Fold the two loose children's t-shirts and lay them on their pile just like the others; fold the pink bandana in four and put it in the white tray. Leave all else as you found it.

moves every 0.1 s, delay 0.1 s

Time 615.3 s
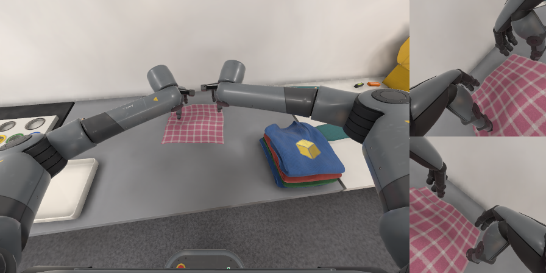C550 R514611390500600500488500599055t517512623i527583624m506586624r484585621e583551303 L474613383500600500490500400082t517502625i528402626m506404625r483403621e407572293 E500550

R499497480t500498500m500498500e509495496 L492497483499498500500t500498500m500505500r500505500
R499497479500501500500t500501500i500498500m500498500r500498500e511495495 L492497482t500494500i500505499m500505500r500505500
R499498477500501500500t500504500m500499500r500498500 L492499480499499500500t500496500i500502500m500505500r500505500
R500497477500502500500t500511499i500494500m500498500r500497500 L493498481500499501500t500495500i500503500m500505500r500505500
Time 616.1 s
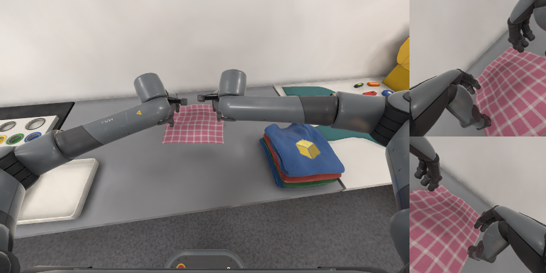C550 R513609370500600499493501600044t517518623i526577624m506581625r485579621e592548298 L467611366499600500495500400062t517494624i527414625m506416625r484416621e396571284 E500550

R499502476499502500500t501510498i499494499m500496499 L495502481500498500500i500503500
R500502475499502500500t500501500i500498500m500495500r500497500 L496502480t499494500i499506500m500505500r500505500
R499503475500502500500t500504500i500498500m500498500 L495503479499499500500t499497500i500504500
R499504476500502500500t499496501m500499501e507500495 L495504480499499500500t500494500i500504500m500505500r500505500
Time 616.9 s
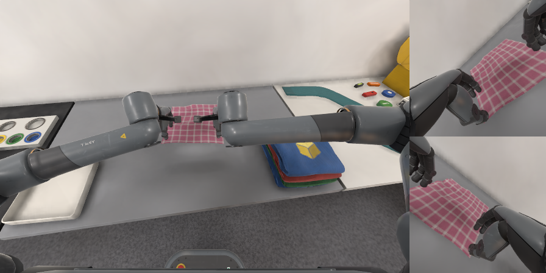C550 R512611350500600500499500600033t517523623i526572624m506575625r485573621e597549294 L463613350500600500500500400042t517484624i526424625m506426625r485426621e388572274 E500550

R500510495t500496501i500501500m500498500 L499510497t500498499i500503499
R500509497 L500509498t500493499i500505499m500502499
R500505499 L500506499t500498500i500500499m500500499
Li500499500
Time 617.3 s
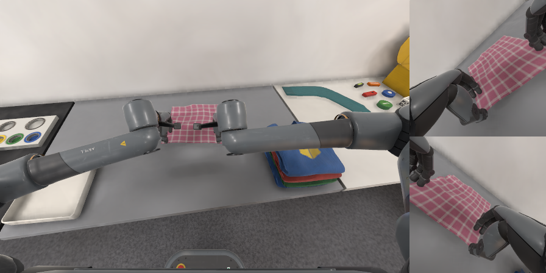C550 R512615348500600499500501600033t517523624i526572624m506572625r485573621e598552294 L463617348500600499499499400034t517480623i526429624m506428625r485427621e387573272 E500550

Lm500499500
hold
R499500500
R499503500 L500503500
R498507501 L500507500
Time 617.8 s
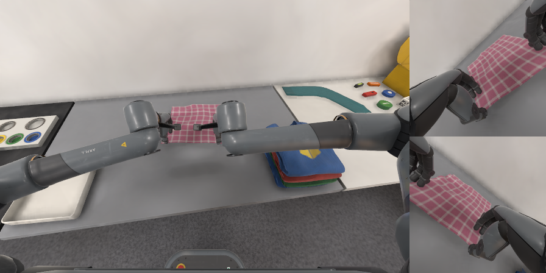C550 R512616348500600499500501600034t517522624i526572624m506572625r485573621e597552294 L463618348500600499499499400033t517478624i526428624m506428624r485427621e387574272 E500550

R498509501 L501509500
R498509500 L501509500
R498509500 L500509500500499500500
R498508501 L500508500
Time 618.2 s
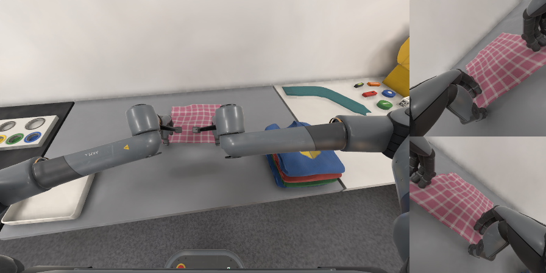C550 R511619348500600499500501600034t517522624i526572624m506572625r485573621e596554294 L463621348500600499499499400033t517478624i526428624m506428624r485427621e388575272 E500550

R499506501 L500508500
R500507500 L499508500
R500506501 L499507500t501500500
Rt500503500i500498500m500498500r500498500 Lt501497500i500502500m500502500r500503500
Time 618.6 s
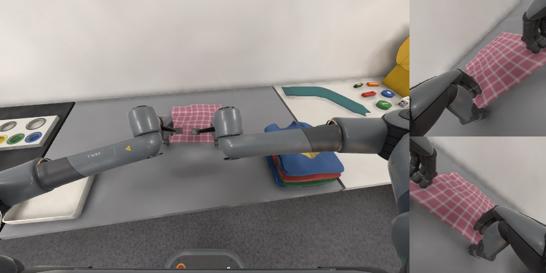C550 R511620349500600500500500600034t516522624i526572624m506572624r485573621e596555296 L463622349500600500500500400034t516479624i526428624m506428624r485427621e388576273 E500550

R500505501t501505499i500499500m500499500r501494500 L499506501t501495499i500501500m500501500r500505500
R500504502t502514497i500495499m500497499 L499506502t502486497i500506499m500502499
R501504503t503524494i499489498m500495499 L499506503t503476494i499511498m500505499r500503500
Rt504532488i499482495m500491497 L499505502t503475493i499513497m500506499r500502500
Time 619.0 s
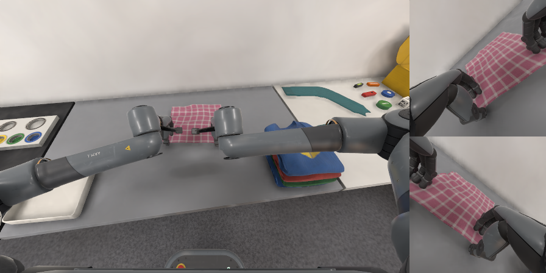C550 R510620349500600500500500600028t517526623i526570624m506570624r486568621e596555296 L463622349500600500500500400028t517475623i526430624m506429624r485432621e388576273 E500550

R501503501t503526489i499484495m500491498r500498500 L499505501t502477491i499514496m500508498r500503500
R500502501t501514494i499490497m500493499r500496500 L500504501t501484493i499511496m500507498r500504500
R500501502t501507498i499492498m500496500r500495500 L500503501t498515507i500496503m500499503r500504500
R500501503t498484508i500504503m500502503 L500503501t498515507i500496503m500499503r500505500
